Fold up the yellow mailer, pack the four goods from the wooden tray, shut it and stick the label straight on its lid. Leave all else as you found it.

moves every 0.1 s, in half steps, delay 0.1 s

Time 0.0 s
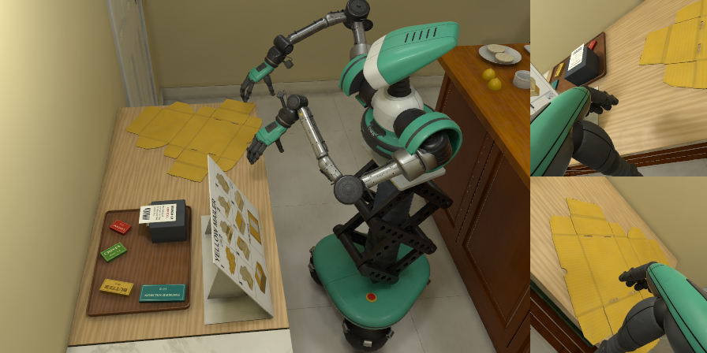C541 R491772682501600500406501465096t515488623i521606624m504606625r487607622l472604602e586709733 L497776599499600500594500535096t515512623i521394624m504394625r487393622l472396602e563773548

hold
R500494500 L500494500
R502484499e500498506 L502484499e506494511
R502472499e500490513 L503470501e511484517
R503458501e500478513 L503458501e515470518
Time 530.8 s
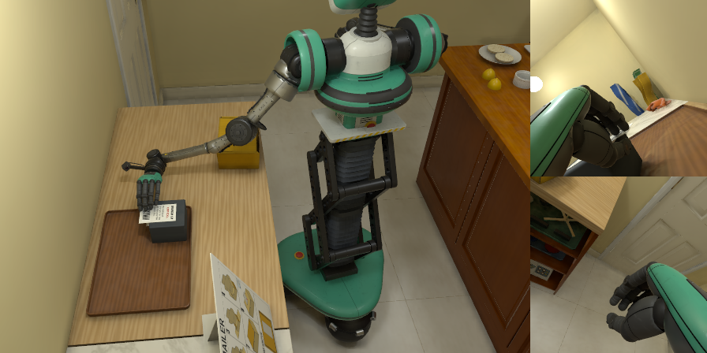C541 R562777746500600500400500505010t515535624i521559625m504560625r488560621l473562609e660728709 L399789543502553415499585553009t515468624i522445626m504443626r488442622l473440609e477752598

Lt500496500m500506499r500505500l500505500
Lt500495500m500501499r500505500l500505500
Lt500495500i499500500
Lt500495500r500501500
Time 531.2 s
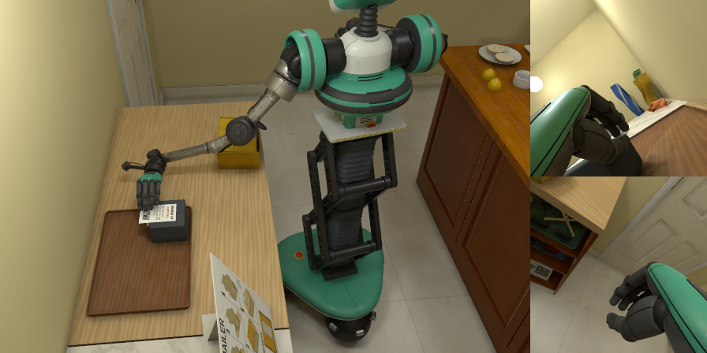C541 R562777746500600500400500505010t515535624i521559625m504560625r488560621l473562609e660728709 L399789543502553415499585553004t515464624i521445625m504445626r488447622l473446609e477752598

Lt500494500
Lt501496498i500502499m500502499r500502499l500501500
L501500498t501490496i500506498m500504498r500504498
L501492498t502486494i500510497m500506498r500505498
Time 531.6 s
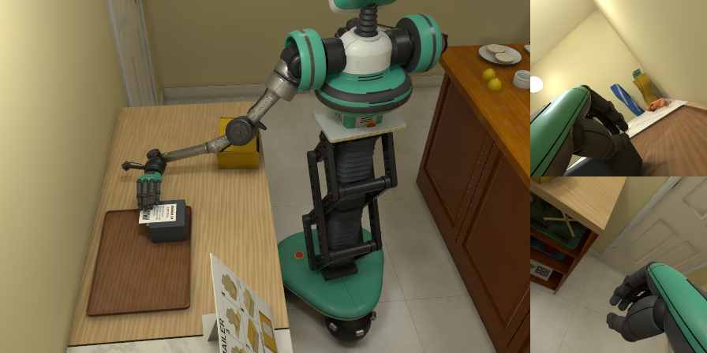C541 R562777746500600500400500505010t515535624i521559625m504560625r488560621l473562609e660728709 L399789543502553415500585553001t515460624i521445625m504445625r488446622l473448609e477752598

L501486498t502486495i499509497
L500480500
L499476502t501487495i499508496r501504498l500501500
L499468502i500509496m501504498r501503499
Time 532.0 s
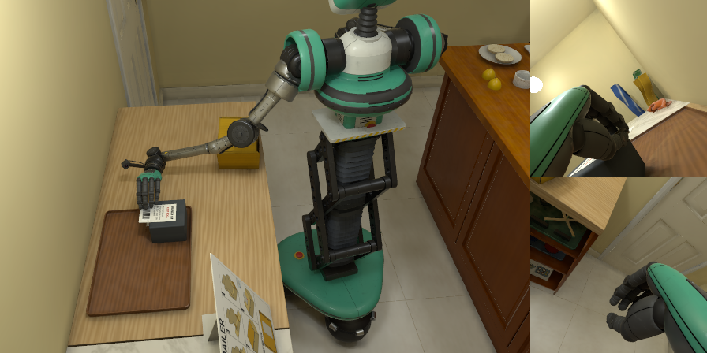C541 R562776746500600500400500505010t515535624i521559625m504560625r488560621l473562609e660728709 L399786543502553415500585553000t515458623i520447625m504447625r487449621l473448609e478753597

L499460502
L500454500i500510496r500501499l500501500
L500450500
L500450500
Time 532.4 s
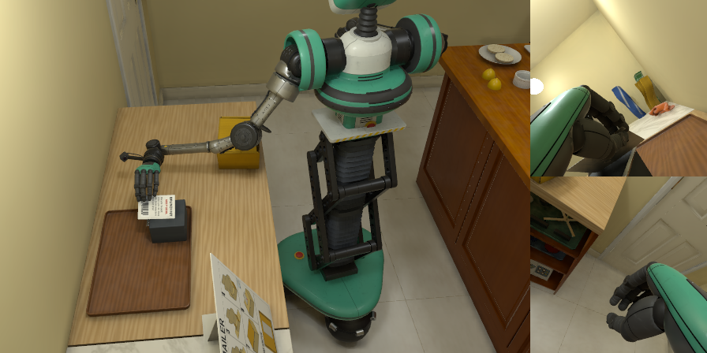C541 R562777746500600500400500505010t515535624i521559625m504560625r488560621l473562609e660728709 L399777543502553415500585553000t515458623i521447625m505448624r488450621l473449609e481754593

L500450500
L500450500500500500500
L500452500
L501470498
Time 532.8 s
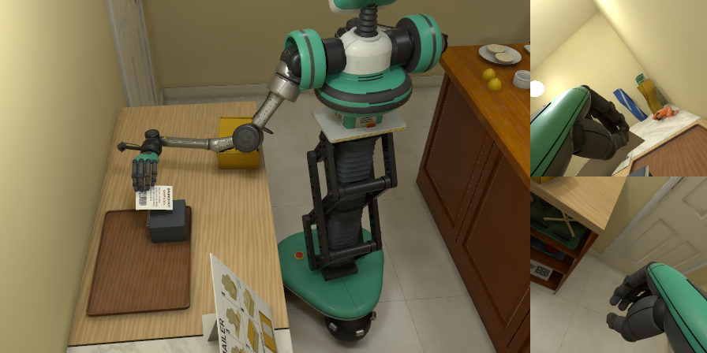C541 R562777746500600500400500505010t515535624i521559625m504560625r488560621l473562609e660728709 L399767543502553416499584553000t516458623i522447625m505448624r487450621l473450609e483753590

L500490500
hold
hold
L511500541498514499500e531514488
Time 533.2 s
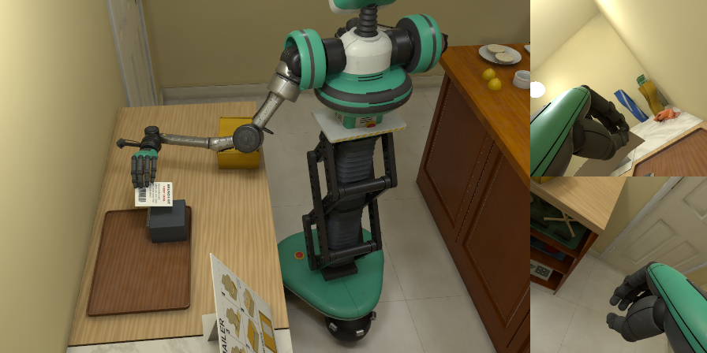C541 R562777746500600500400500505010t515535624i521559625m504560625r488560621l473562609e660728709 L399764543502553415499585553000t516458623i522447625m505448624r487449621l473450609e483753589

L519500581498530499500e558528482
L527502598498536499500e566530482
L527500598498536499500
L524502599497538497500
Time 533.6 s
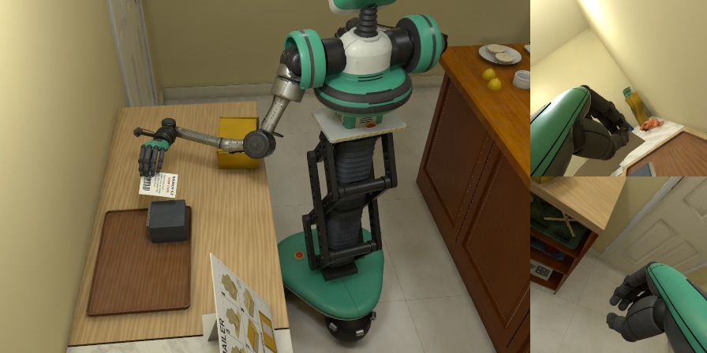C541 R562777746500600500400500505010t515535624i521559625m504560625r488560621l473562609e660728709 L402764559485552416510585551000t516458623i522447625m505448624r487449621l473450609e492757586

L522504599497538497500
L523504597496536499500
L524502595498536499500e533502487
L525502597498538499500e527498485
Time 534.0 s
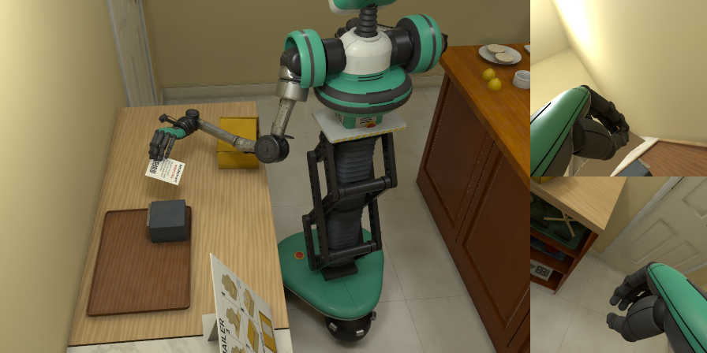C541 R562776746500600500400500505010t515535624i521559625m504560625r488560621l473562609e660728709 L407765580464551422525586545000t516458623i522447625m505448624r487450621l473450609e502761584

L525502595496538499500
L530502593498536499500
L535502590500536500500
L544500589501538502500t499487495i498510496r501501500
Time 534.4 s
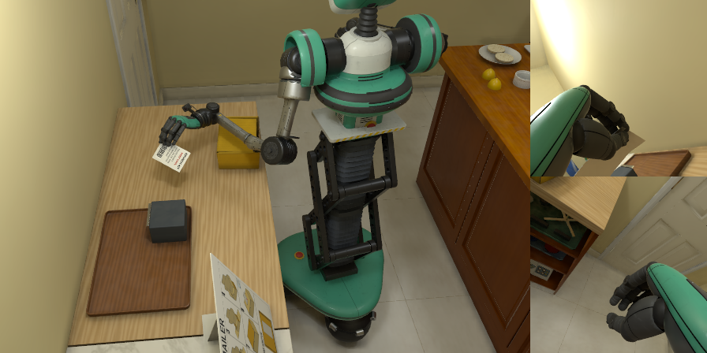C541 R562777746500600500400500505010t515535624i521559625m504560625r488560621l473562609e660728709 L412765601444550434536586536000t516458623i522447625m505448624r487450621l473450609e508760582

L550500584501540502500e525488472
L555500581501540502500e521486471
L552500583501538502500e516488476
L552500583503538503500e512488481
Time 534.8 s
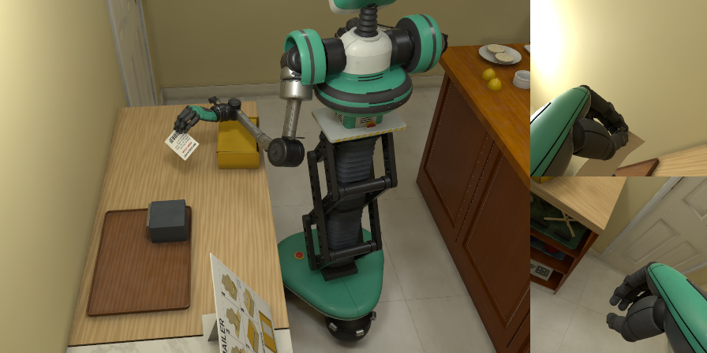C541 R562777746500600500400500505010t515535624i521559625m504560625r488560621l473562609e660728709 L422765620427550453543587525000t515458623i520447625m505448624r488449621l473450609e514759577

L552500583503538503500e505488483
L552500583503540503500
L550500582503540503500
L550500582503538505500
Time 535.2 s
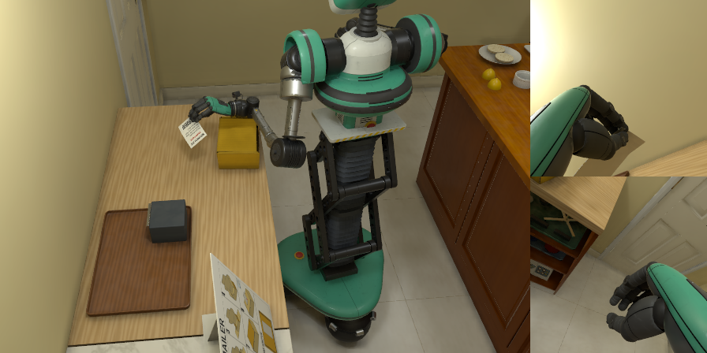C541 R562777746500600500400500505010t515535624i521559625m504560625r488560621l473562609e660728709 L432765638416549476547587515000t515458623i520447625m505448624r488449621l473450609e515756574

L550500582503538505500
L550502582503540503500
L550502582503540503500e473494498
L550500582503540505500
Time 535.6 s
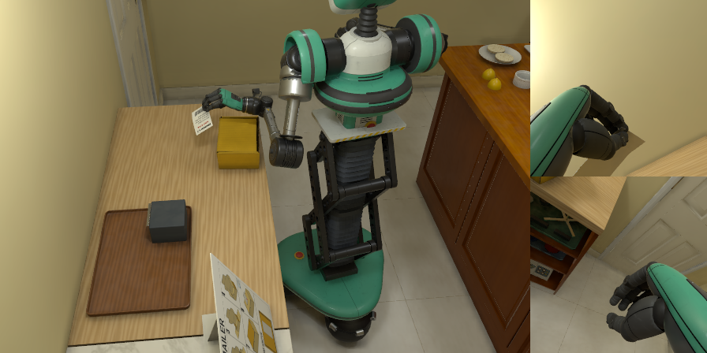C541 R562777746500600500400500505010t515535624i521559625m504560625r488560621l473562609e660728709 L443765656412547501547588504000t515458623i520447625m505448624r488449621l473450609e513756573

L548500583503540505500
L548500583503540503500
L550502582503540503500
L553500581501540502500
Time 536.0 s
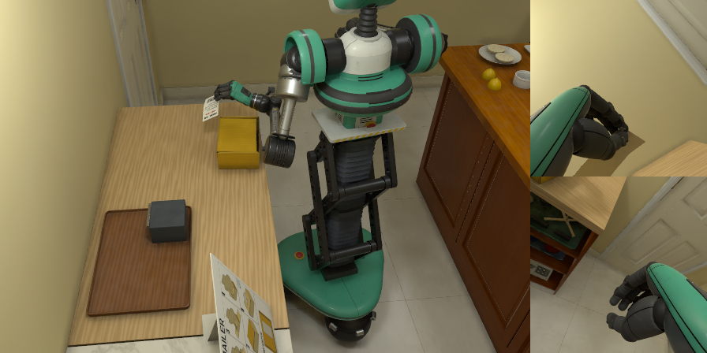C541 R562777746500600500400500505010t515535624i521559625m504560625r488560621l473562609e660728709 L454764675414544526543590493000t515458623i520447625m505448624r488449621l473450609e508756574

L554500577499540502500
L560498572498540501500
L567496568494538498500
L570494565492538498500t500488496i500511496m500503499r499500500e472500517
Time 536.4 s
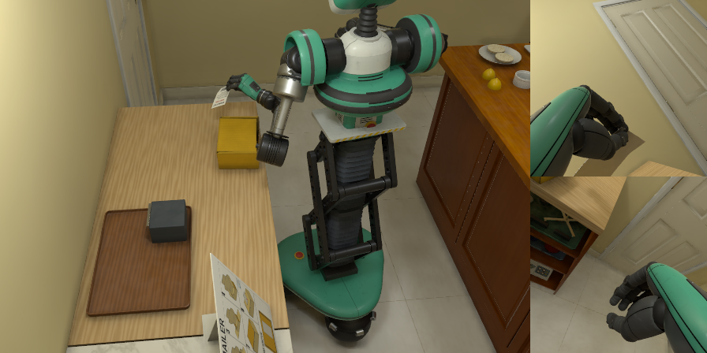C541 R562777746500600500400500505010t515535624i521559625m504560625r488560621l473562609e660728709 L466764692424543549539590481000t515458623i520447625m505448624r488449621l473450609e503757578

L571494563492540498500
L570496565492540498500
L570496565492540498500
L570496565492540498500t501487495r501502499
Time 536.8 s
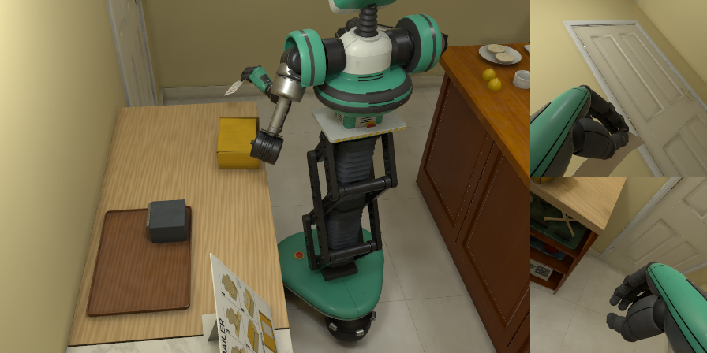C541 R562777746500600500400500505010t515535624i521559625m504560625r488560621l473562609e660728709 L482763706440547565533588466000t515458624i521448625m504448625r487449621l473450609e498758582

L570496565492540498500
L568494566492540498500
L568494566493538496500e475508547
L568496566495538496500r500501500e474508553
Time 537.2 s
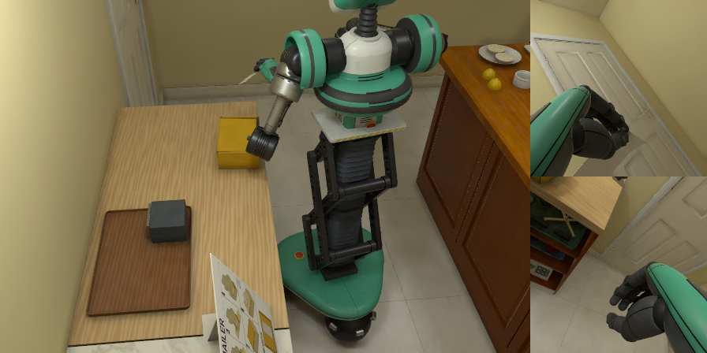C541 R562777746500600500400500505010t515535624i521559625m504560625r488560621l473562609e660728709 L498762720461552576523585453000t515458624i521448625m504448625r488449621l473450609e494760590

L568496566494540498500
L568496566492540498500
L563494563492536498500
L540496539496524499500
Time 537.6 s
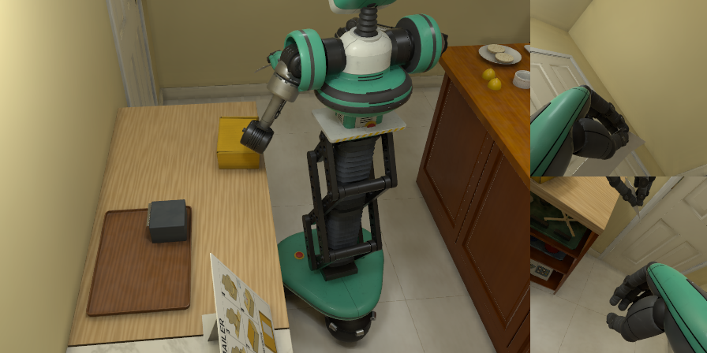C541 R562777746500600500400500505010t515535624i521559625m504560625r488560621l473562609e660728709 L513761735484556581511583445000t515458624i521448625m504448625r488449622l473450609e490762602

L514498515
hold
hold
hold
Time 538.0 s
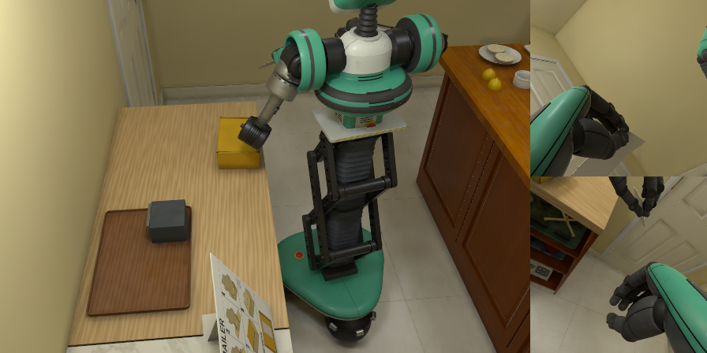C541 R562777746500600500400500505010t515535624i521559625m504560625r488560621l473562609e660728709 L517761738490557582507582443000t515458624i521448625m504448625r488449622l473450609e488762607

B500500503
B501499510
B501498519
B502496526
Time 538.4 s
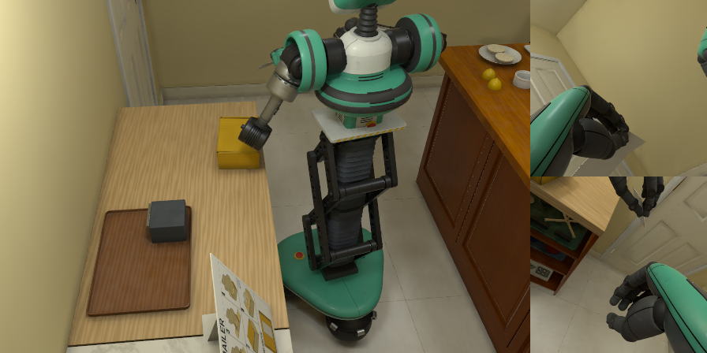C541 R560776746500600500400500503010t515535624i521559625m504560625r488560621l473562609e659728710 L515761737488557581508582444000t515458624i521448625m504448625r488449622l473450609e488762606

B502496534
B503495541
B503494548
B504493554
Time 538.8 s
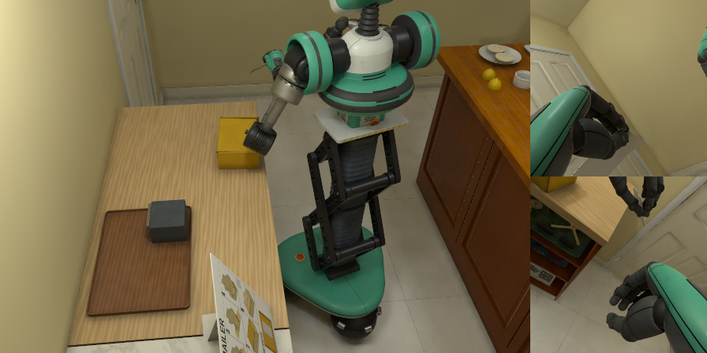C541 R549776745500600500400500492010t515535624i521559625m504560625r488560621l473562609e652728719 L505761732480557580514582445000t515458624i521448625m504448625r488449622l473450609e492762599

B504493560
B505492566
B505492571
B506491575
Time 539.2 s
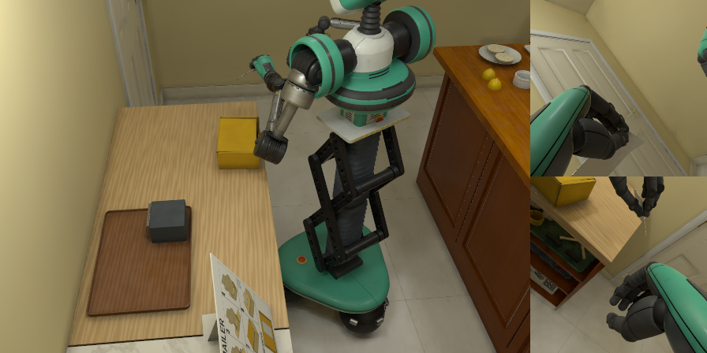C541 R531776741500600500403500474010t515535624i521559625m504560625r488560621l473562609e638728733 L490761720465557575524582448000t515458624i521448625m504448625r488449622l473450609e501762588

B506491578
B506490581
B506490583
B506490585
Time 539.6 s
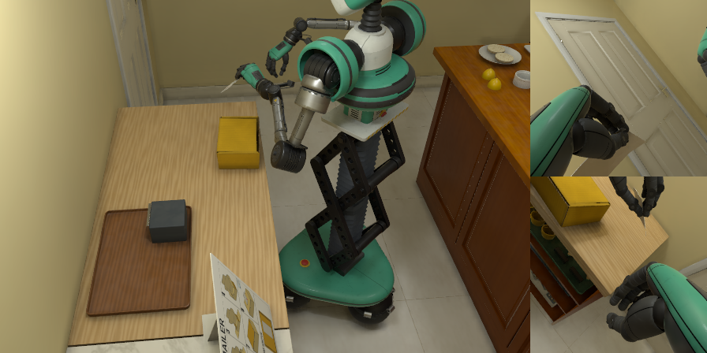C541 R509777731500600500412500452010t515535624i521559625m504560625r488560621l473562609e615728748 L475761701449557565535582455000t515458624i521448625m504448625r488449622l473450609e516762575

B506491586
B506490585
B507490584
B506490583
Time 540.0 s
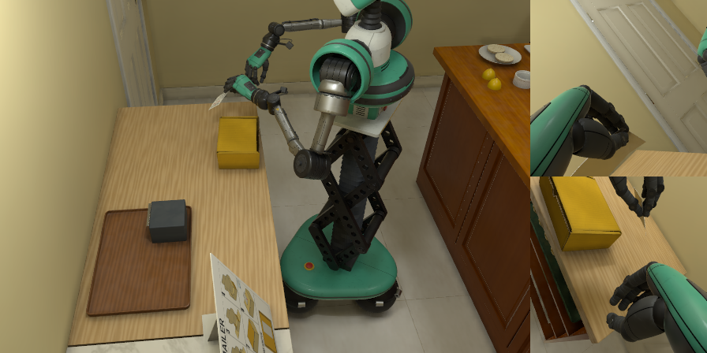C541 R489777715500600500427500432010t515535624i521559625m504560625r488560621l473562609e588728758 L464761677435557550545582466000t515458624i521448625m504448625r488449622l473450609e534762566

B506491581
B506491578
B506491574
B505491569
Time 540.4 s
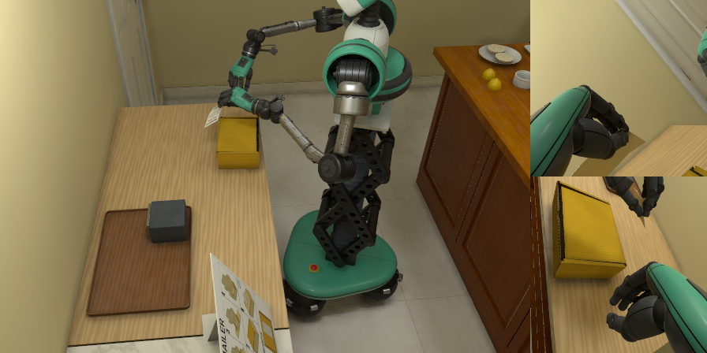C541 R474776695500600500445500417010t515535624i521559625m504560625r488560621l473562609e559728761 L459761653425557533552582477000t515458624i521448625m504448625r488449622l473450609e554762561

B504492564
B504493559
B504494553
B503495547
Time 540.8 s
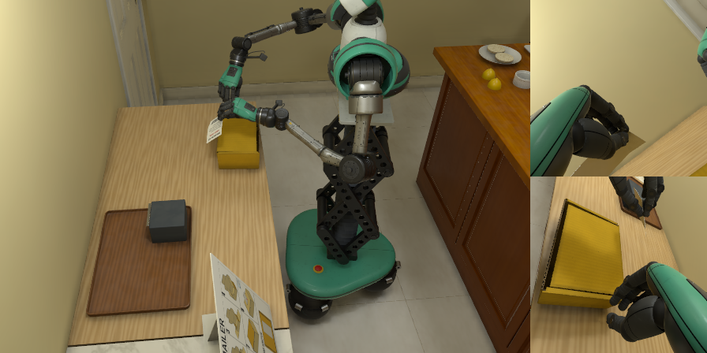C541 R466776678500600500461500408010t515535624i521559625m504560625r488560621l473562609e537728758 L459761634420557518555582487000t515458624i521448625m504448625r488449622l473450609e570762561

B503495540
B502496533
B502497525
B501498517
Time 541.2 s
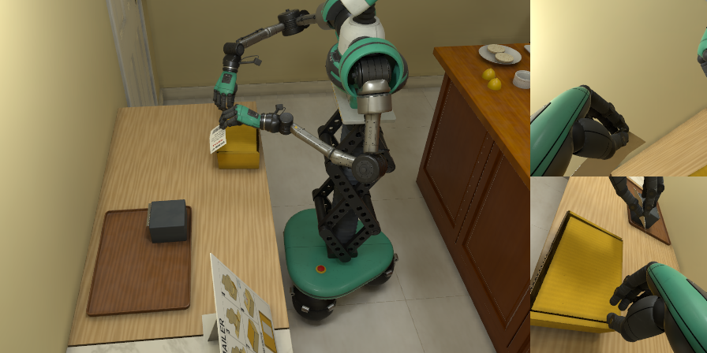C541 R463777667500600500472500404010t515535624i521559625m504560625r488560621l473562609e523728754 L461761622418557509557582494000t515458624i521448625m504448625r488449622l473450609e580762563

B501499509
hold
hold
hold
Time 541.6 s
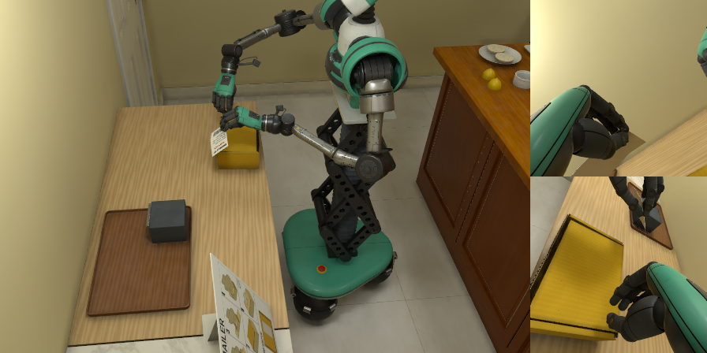C541 R463777665500600500474500403010t515535624i521559625m504560625r488560621l473562609e520728753 L461761619418557507557582495000t515458624i521448625m504448625r488449622l473450609e583762563

hold
L510500505498516502500
L517502507498530504500
L522506506498536506500
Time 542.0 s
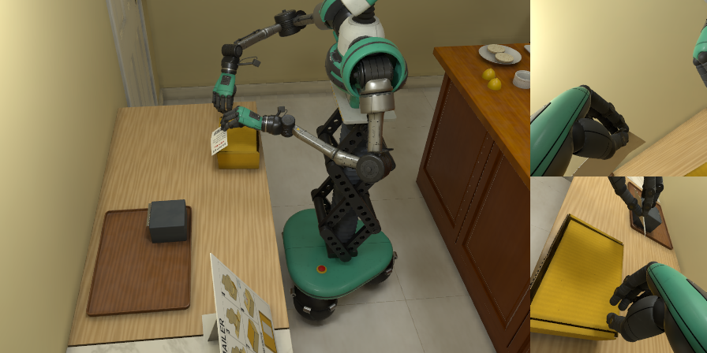C541 R463777665500600500474500403010t515535624i521559625m504560625r488560621l473562609e520728753 L462761620418556513555583490000t515458624i521448625m504448625r488449622l473450609e583761562

L522504506498538506500
L523504508498538504500
L521504510498538504500
L519506512498536504500
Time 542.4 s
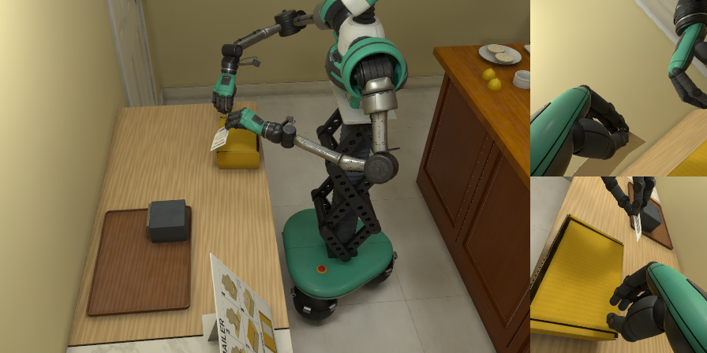C541 R463777665500600500474500403010t515535624i521559625m504560625r488560621l473562609e520728753 L467762623423554534547584474000t515458624i521448625m504448625r488449622l473450609e588757557

L519506512498536504500
L519506512498538506500e500514522
L519506512500538506500e491512517
L517506513500538504500e479508508
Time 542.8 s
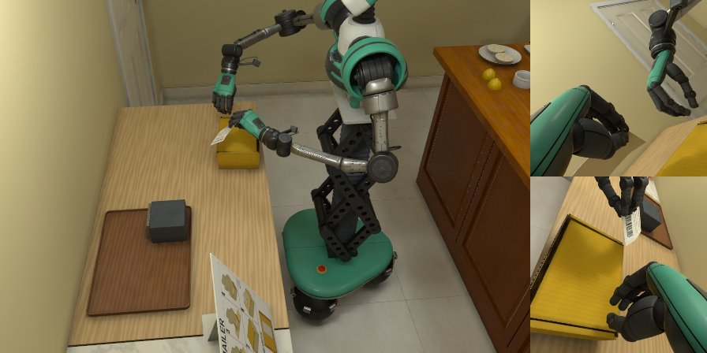C541 R463777665500600500474500403010t515535624i521559625m504560625r488560621l473562609e520728753 L472763626432552552535585461000t515458624i521448625m504448625r488449622l473450609e590760561

L515506515500538504500e470504500
L515506517502538506500
L515508517502536506500
L513508517502536504500
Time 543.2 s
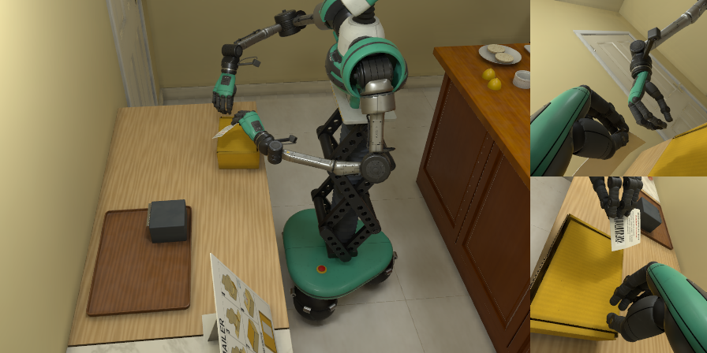C541 R463777665500600500474500403010t515535624i521559625m504560625r488560621l473562609e520728753 L476765630447549569519586454000t515458624i521448625m504448625r488449622l473450609e585761562

L512508519500538504500
L512508519500538506500
L510510519502536504500
L508512521504536504500
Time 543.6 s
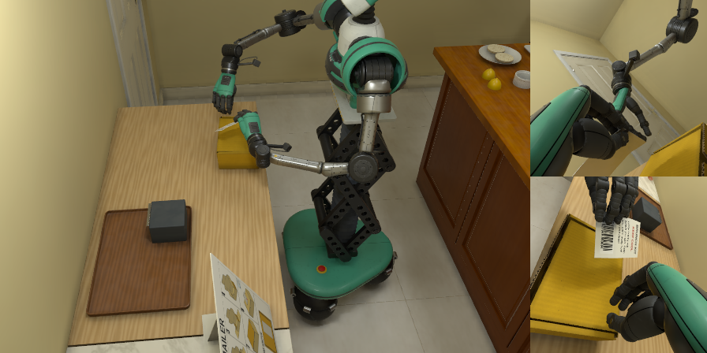C541 R463776665500600500474500403010t515535624i521559625m504560625r488560621l473562609e520728753 L479767634466547581503587451000t515458624i521448625m504448625r488449622l473450609e575761562

L506516523502538504500
L504518524502538504500
L500522526504536504500
L500524526504534502500
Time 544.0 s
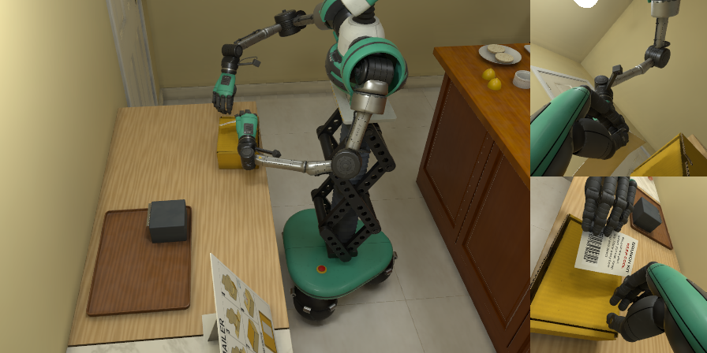C541 R463777665500600500474500403010t515535624i521559625m504560625r488560621l473562609e520728753 L481770640488544589487588454000t515458624i521448625m504448625r488449622l473450609e562761566

L500524524502528502500
L500526520500518502500
L501526514t500488496i500510496m500502499
L499516508500502500500
